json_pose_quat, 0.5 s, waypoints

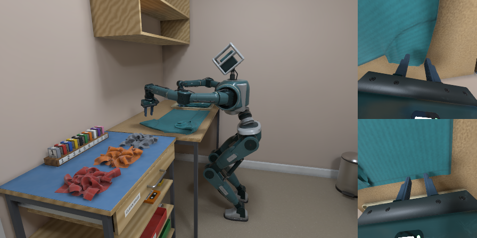R 512 -261 854, -4 0 -100, 100 -1 -4, 32. L 618 271 894, 19 -17 -97, 63 78 -2, 38. Base. Camera -74 1737 1303, 28 -92 -27, -96 -29 -2
{"right": {"position": [0.512, -0.261, 0.854], "rotation": [0.014, -0.709, -0.705, 0.014], "gripper": 0.032}, "left": {"position": [0.618, 0.271, 0.894], "rotation": [0.118, 0.329, 0.936, -0.052], "gripper": 0.038}, "base": [0.000, 0.000, 0.000]}

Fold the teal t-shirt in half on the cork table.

{"right": {"position": [0.598, -0.263, 0.840], "rotation": [0.016, -0.709, -0.704, 0.017]}, "left": {"position": [0.680, 0.270, 0.844], "rotation": [0.146, 0.290, 0.943, -0.071], "gripper": 0.035}}
